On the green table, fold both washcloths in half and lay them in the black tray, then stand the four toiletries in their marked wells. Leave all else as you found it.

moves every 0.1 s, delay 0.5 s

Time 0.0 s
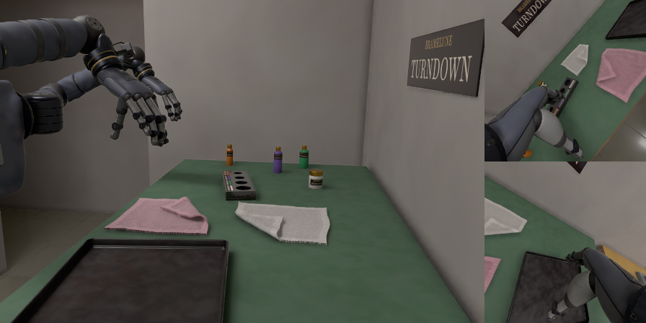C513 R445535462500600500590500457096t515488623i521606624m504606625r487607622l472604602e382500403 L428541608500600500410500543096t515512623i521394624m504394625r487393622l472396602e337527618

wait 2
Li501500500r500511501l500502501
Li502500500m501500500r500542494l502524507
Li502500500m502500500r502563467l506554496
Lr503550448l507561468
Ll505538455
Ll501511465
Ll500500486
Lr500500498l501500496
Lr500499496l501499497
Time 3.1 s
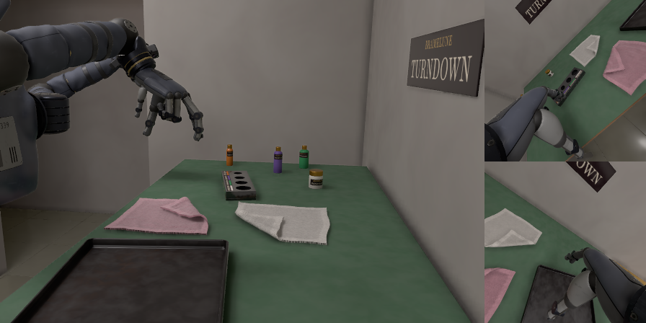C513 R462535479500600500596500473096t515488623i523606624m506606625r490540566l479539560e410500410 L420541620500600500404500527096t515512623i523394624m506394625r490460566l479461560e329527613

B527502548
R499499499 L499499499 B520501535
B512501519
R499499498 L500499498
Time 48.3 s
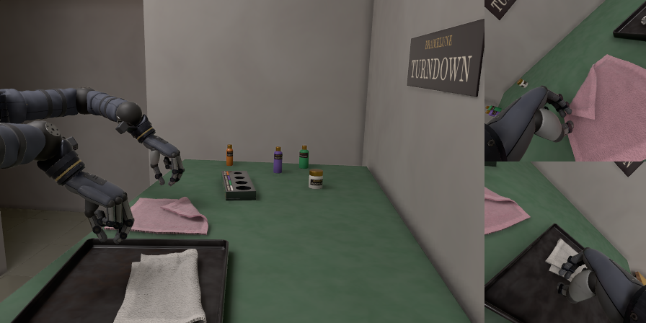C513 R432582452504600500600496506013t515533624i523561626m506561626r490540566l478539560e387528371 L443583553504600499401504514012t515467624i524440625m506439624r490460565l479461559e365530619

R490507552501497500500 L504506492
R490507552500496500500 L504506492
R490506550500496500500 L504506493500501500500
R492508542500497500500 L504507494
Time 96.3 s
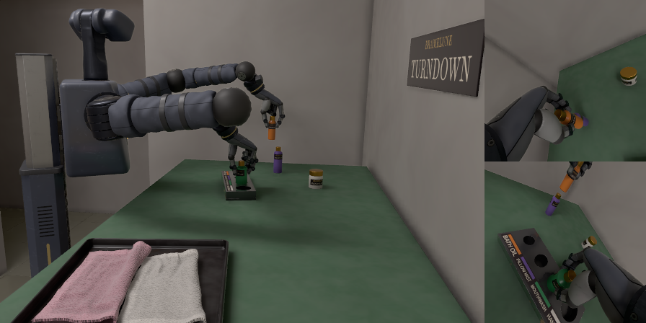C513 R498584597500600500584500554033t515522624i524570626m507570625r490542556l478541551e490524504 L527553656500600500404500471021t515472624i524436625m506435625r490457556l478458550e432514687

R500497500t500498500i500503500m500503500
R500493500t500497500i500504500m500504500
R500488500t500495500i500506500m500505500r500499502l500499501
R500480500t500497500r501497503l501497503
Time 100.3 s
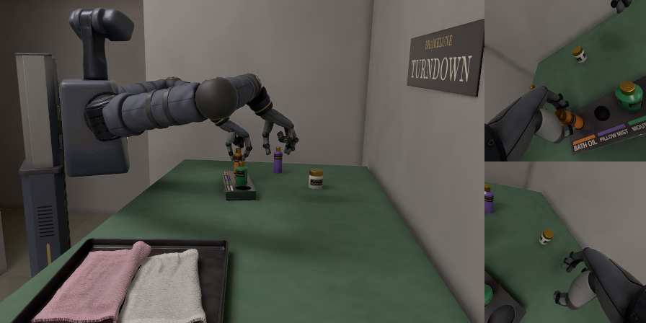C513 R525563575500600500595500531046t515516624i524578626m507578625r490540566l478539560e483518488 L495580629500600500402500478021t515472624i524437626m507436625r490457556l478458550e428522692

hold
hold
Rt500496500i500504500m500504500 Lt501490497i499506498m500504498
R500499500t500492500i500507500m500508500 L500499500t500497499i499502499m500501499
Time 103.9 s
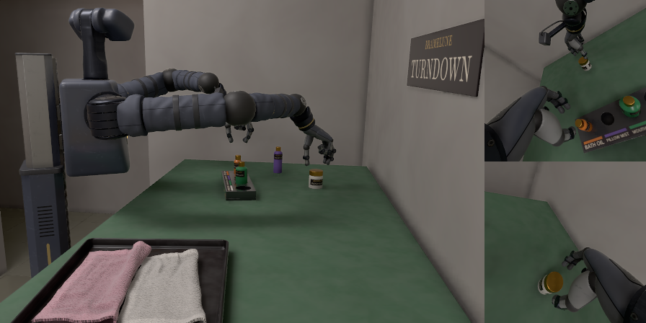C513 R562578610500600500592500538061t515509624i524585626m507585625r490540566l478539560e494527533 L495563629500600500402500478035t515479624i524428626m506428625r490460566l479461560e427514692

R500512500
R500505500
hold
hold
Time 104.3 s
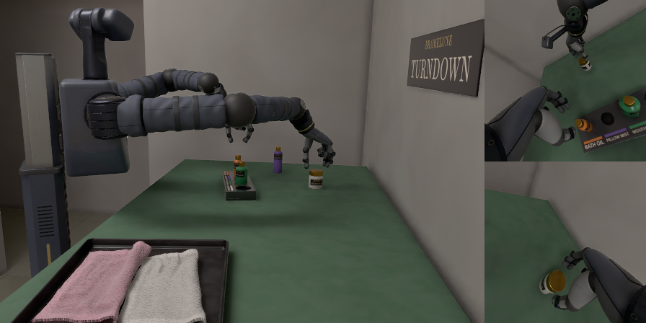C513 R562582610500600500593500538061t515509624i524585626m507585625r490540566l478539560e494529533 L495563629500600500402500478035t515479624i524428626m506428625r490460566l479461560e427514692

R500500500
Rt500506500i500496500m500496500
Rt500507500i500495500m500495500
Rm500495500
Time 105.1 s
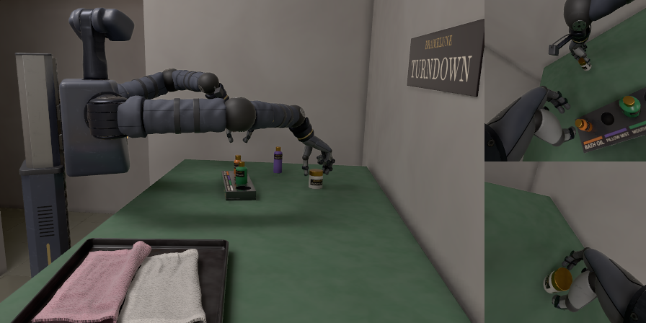C513 R562587610500600500593500538059t515510624i524584626m507585625r490540566l478539560e494531534 L495563629500600500402500478035t515479624i524428626m506428625r490460566l479461560e427514692

Rt500499500i500494500m500495500
Ri500499500m500499500
Rt501506499i499498499m500499499r500500499
Rt501513498i499497499m500498499r500500497l501501498
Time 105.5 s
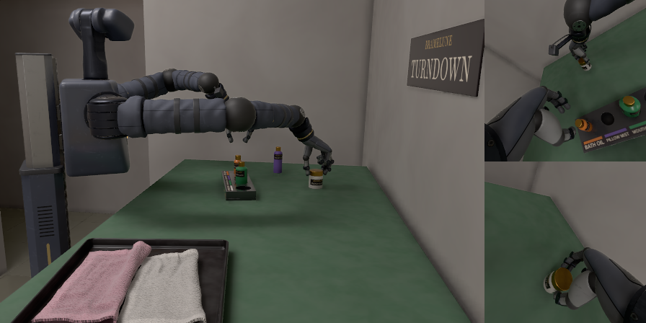C513 R562587610500600500593500538046t515517624i524577626m507578625r490540566l478539560e494531534 L495563629500600500402500478035t515479624i524428626m506428625r490460566l479461560e427514692

Rt501515498i499494499m499495499
R500499500m499494499r500500497l501501497
R500494500i499492499m500493498r500500497
R500488500r500500497l500500498
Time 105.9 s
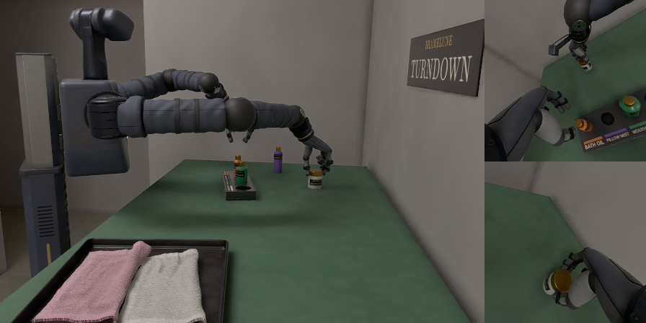C513 R562587610500600500593500538042t515516624i524573626m507573626r490540566l478539560e494531534 L495563629500600500402500478035t515479624i524428626m506428625r490460566l479461560e427514692

R500477500r500500497l500500498
R499469499
R493468497500502500500t501513498r500501497l500501498 L500499502
R485472493500504500500 L500499504
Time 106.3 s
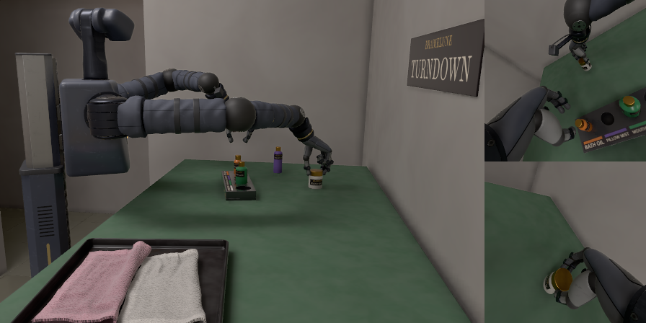C513 R562587610500600500593500538040t515519624i524574626m506574625r490540563l479540557e494531534 L495563629500600500402500478035t515479624i524428626m506428625r490460566l479461560e427514692

R473479487500507500500l500501498 L501500507500499500500
R462486482500509500500r500501498l500501498 L502500509
R456490479500510500500 L503500511500498500500
R454491479500511501500 L503499512
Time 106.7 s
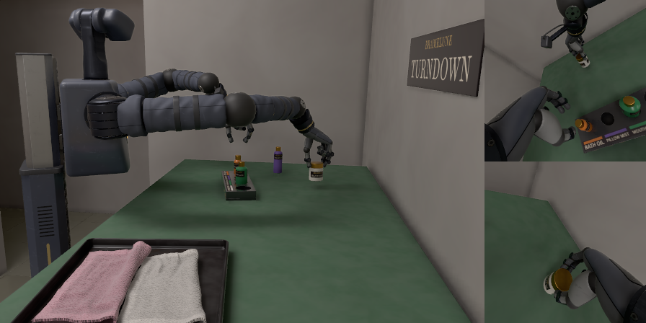C513 R562579610500600500593500538040t515519624i524574626m507573625r490540560l479540555e494527533 L495563629500600500402500478035t515479624i524428626m506428625r490460566l479461560e427514692

R453492479500511501500r499502499l500500499 L502500512500499500500
R452493478499511501500 L502500512500498500500
R452492478499511501500e493487481 L503500512
R453492478500511501500e493488485 L503500512
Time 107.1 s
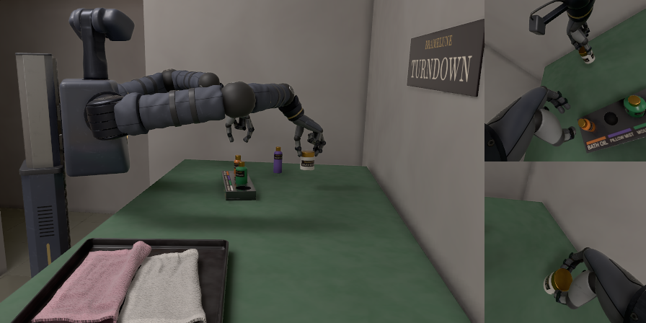C513 R551570605501600500596499529040t515519624i524574626m507573625r490541557l478541552e494520523 L495563631500600500403500477035t515479624i524428626m506428625r490460566l479461560e425514693

R453493478500512501500e493489487 L503500512500499499500
R453494479499512501500 L503500512500498499500
R457498481499510501500 L502499511500498500500e495497503
R462503483499509501500 L502500510
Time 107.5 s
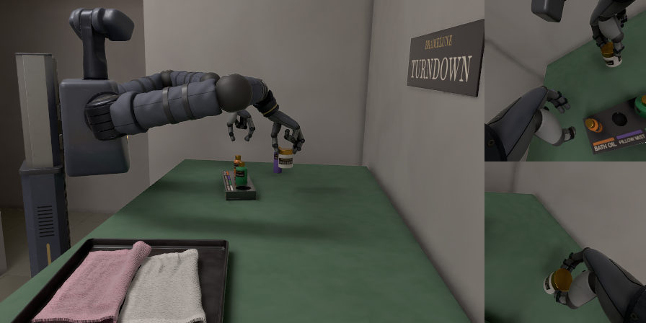C513 R531566595501600500599499513040t515519624i524574626m507573625r490543556l478542551e491516512 L497563637500600500403500475035t515479624i524428626m506428625r490460566l479461560e423515695

R473512487500506501500 L502500506
R485520493500503501500 L501500503500499500500
R494525498499502501500
R498525500
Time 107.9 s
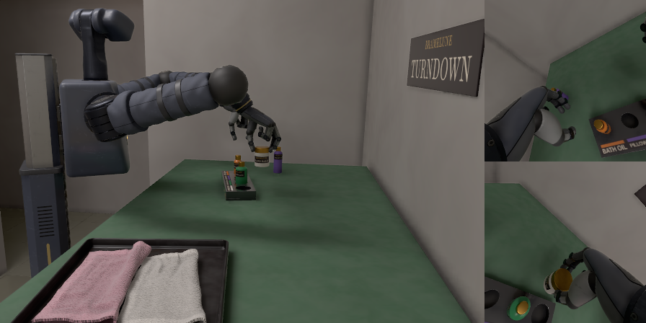C513 R511563586501600501600499496040t515519624i524574626m507573625r490543556l478542551e488511505 L498563642501600500404501473035t515479624i524428626m506428625r490460566l479461560e421516697

R500519500 L500499501
R500512500
R500506500
hold
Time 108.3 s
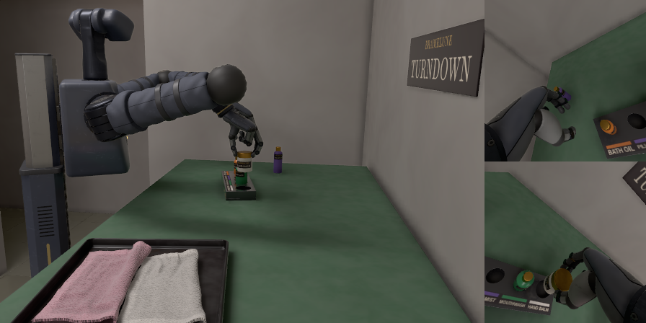C513 R500567580501600501599499487040t515519624i524574626m507573625r490543556l478542551e488512504 L499563645500600500404500472035t515479624i524428626m506428625r490460566l479461560e420516698

hold
hold
hold
hold
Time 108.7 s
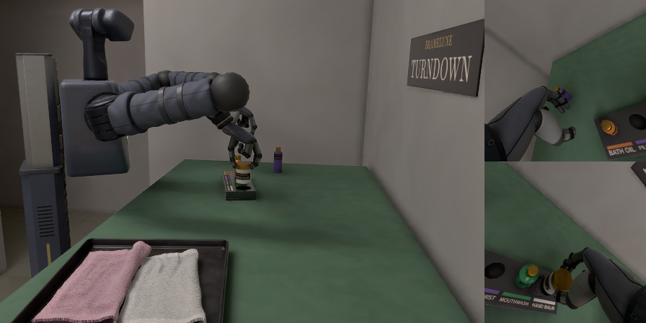C513 R499575580500600500599500486040t515519624i524574626m507573625r490543556l478542551e489515505 L499563645500600500404500471035t515479624i524428626m506428625r490460566l479461560e420515698

hold
R499502500t500513498m500495499
R499504500
R500507500
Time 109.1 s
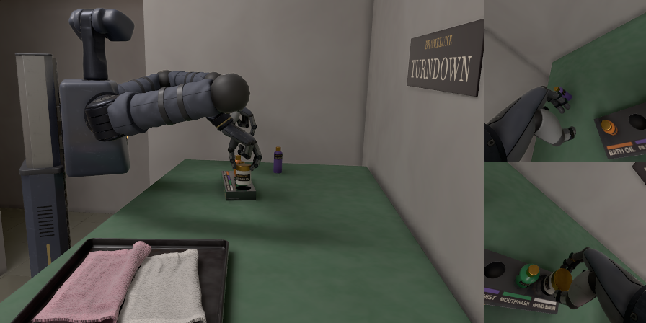C513 R499576580500600500599500486040t515519624i524574626m507573625r490543556l478542551e489516505 L499562645500600500404500471035t515479624i524428626m506428625r490460566l479461560e420515698

R500508500
R500508500
R500508500
R499510500
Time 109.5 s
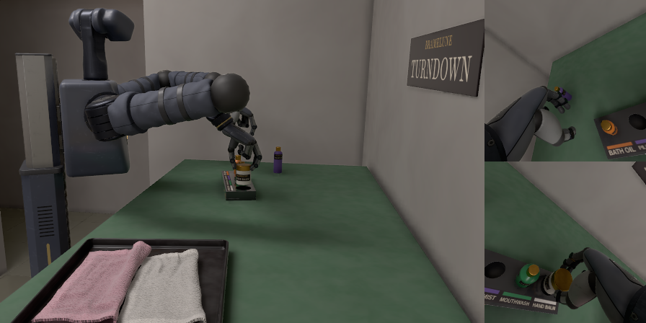C513 R499576580500600500599500486040t515519624i524574626m507573625r490543556l478542551e490516505 L499562645500600500404500471035t515479624i524428626m506428625r490460566l479461560e420515698

R499511500
R500510500
R500508500
R500505500
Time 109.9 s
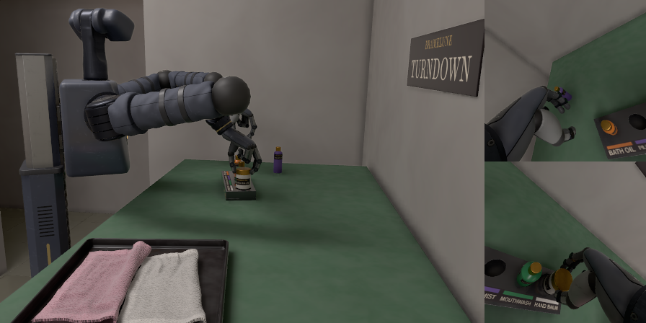C513 R499580580500600500599500486040t514519624i524574626m507574625r490543556l478542551e490518506 L499563645500600500404500471035t515479624i524428626m506428625r490460566l479461560e420515698

hold
hold
R500499499t501510499i500495499m500495499 Lt500504500i500496500m500496500
Rt500503500i500498500m500498500 L500499500t500506500i500493500m500493500
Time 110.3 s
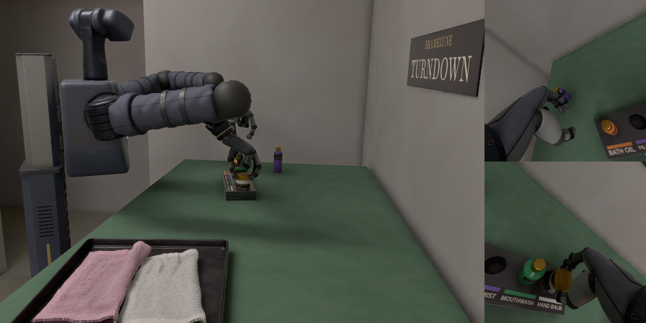C513 R499584580500600500599500486040t514519624i524574626m507574625r490543556l478542551e491520506 L499563645500600500404500471035t515479624i524428626m506428625r490460566l479461560e420515698

R500498500t500499500i500501500m500501500 Lt500506500
R500497500t500498500i500502500m500502500 L500498500
R500493500t500497500i500504500m500504500
R500488500t500496500i500504500m500504500
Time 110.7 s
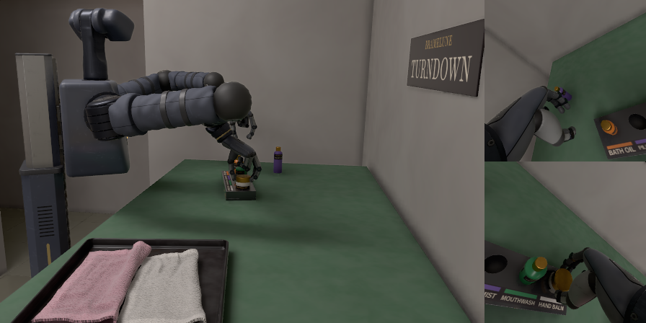C513 R499585580500600500599500486040t514519624i524574626m507574625r490543556l478542551e491521506 L499562645500600500404500471035t515479624i524428626m506428625r490460566l479461560e420515698

R499479500t501496500i500506500m500505500r500498504l501499504
R499471500i500504500r500499504l500499503 L499501500
R500466500t501499500r500498507l501498506e494479497 L500501500
R500465500r500499504l500500503 L502502501
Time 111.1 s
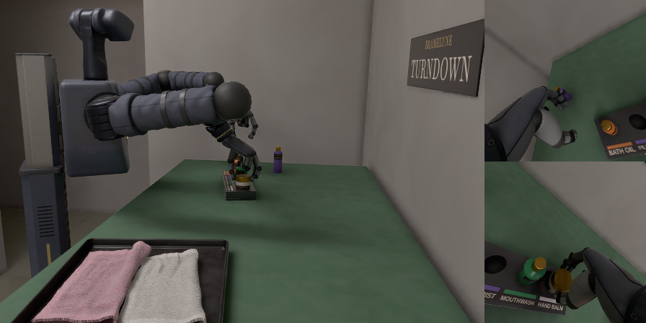C513 R499585580500600500599500486043t514517625i524575626m507575626r490543556l478542551e491520506 L499562645500600500404500471048t515485624i524421626m506422625r490460566l479461560e420515698

R500470501r500500503l500500503 L509502505
R500479500r500500502l500500502 L518503510500499500500
R500488500r500500502 L529505516500497500500
R500495500r500500502 L538506520500497500500
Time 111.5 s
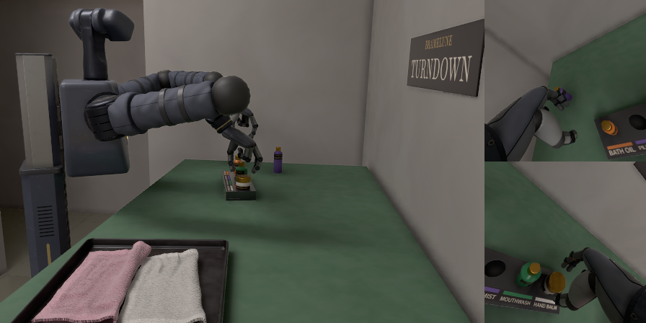C513 R499576580500600500599500486053t514513625i524581626m507580626r490542559l478541553e490516505 L499562645500600500404500471049t515485624i524421626m506422625r490460566l479461560e420515698

Rr500500502l501500501 L543507523500497500500e517505487
L544507524500496500500e519504484
Rr500499501 L542506523501496499500
Rl500499501 L539506521501497499500
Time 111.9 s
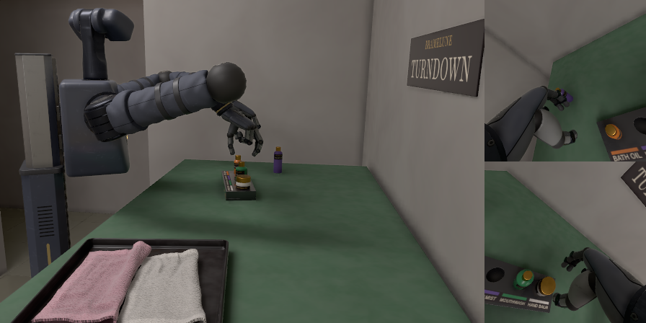C513 R499564580500600500599500486054t515512625i524581626m507581626r490541563l478540558e487509504 L503563647500600500404500471049t515485624i524421626m506422625r490460566l479461560e421516697

L530504516500498499500
L519502510500498499500
R500500500 L508501505
hold
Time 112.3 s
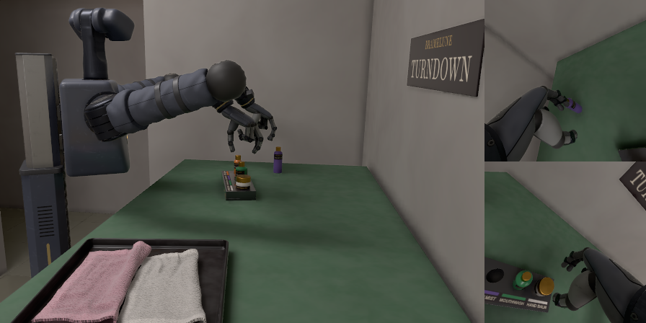C513 R499562580500600500599500486054t515512625i524581626m507581626r490541566l479540559e487509504 L520566657499600499406499466049t515485624i524421626m506422625r490460566l479461560e428519692

L500499500
hold
hold
L501504499
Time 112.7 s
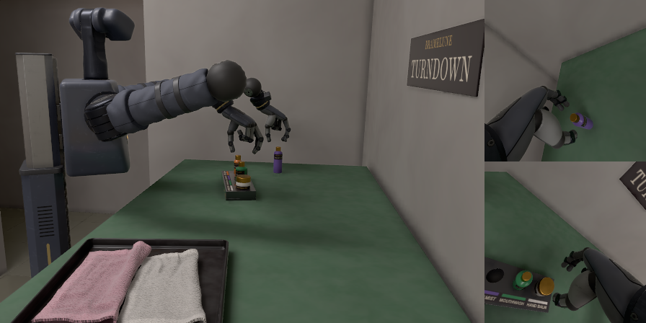C513 R499563580500600500599500486054t515512625i524581626m507581626r490540566l478539560e487509504 L533568664499600500407499463049t515485624i524421626m506422625r490460566l479461560e435522685

L501508499
L501514499
L501518499
L500520500
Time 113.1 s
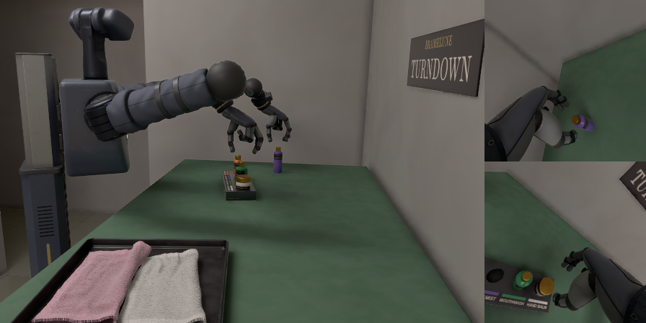C513 R499563580500600500599500486054t515512625i524581626m507581626r490540566l478539560e487509504 L534568664500600500407500462049t515485624i524421626m506422625r490460566l479461560e435522685

L500519500e499506501
L499519500
L499518500
L500515500
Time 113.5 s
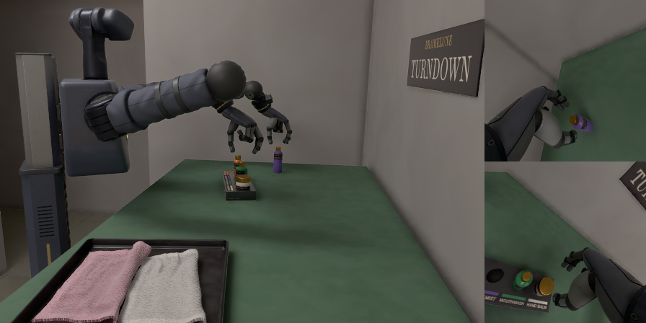C513 R499563580500600500599500486054t515512625i524581626m507581626r490540566l478539560e487509504 L534571664500600500407500462049t515485624i524421626m506422625r490460566l479461560e436524685

L500511500
hold
L500501500
hold
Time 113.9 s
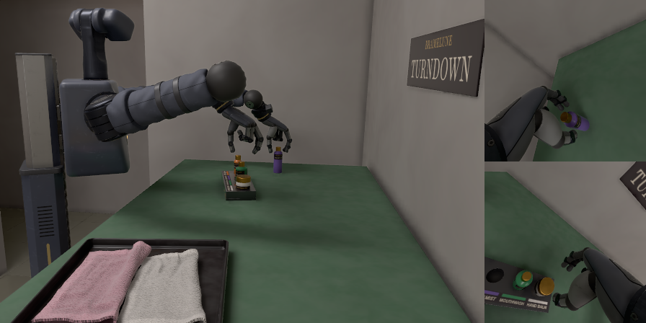C513 R499563580500600500599500486054t515512625i524581626m507581626r490540566l478539560e487509504 L534579664500600500407500462049t515485624i524421626m506422625r490460566l479461560e436527685

hold
Lt500495500i500505500m500504500
Lt500494500m500505500
Lt500494500i500506500m500505500
